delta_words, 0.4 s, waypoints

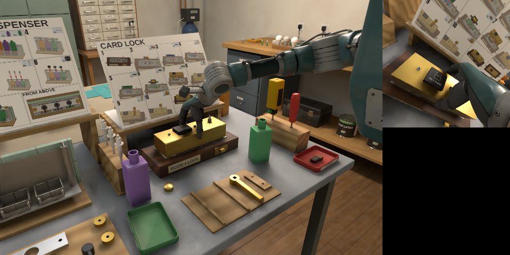R -5 394 797, -3 100 -2, -56 0 83, 72, tips 15 3 125, 24 90 125, 7 90 125, -10 43 56, -22 42 51. Camera 1288, -1 44 90, 100 1 0

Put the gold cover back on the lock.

R down 1 away 1 tipaway 0 open 6t500497500i500503499m500503500r500500500l500500500
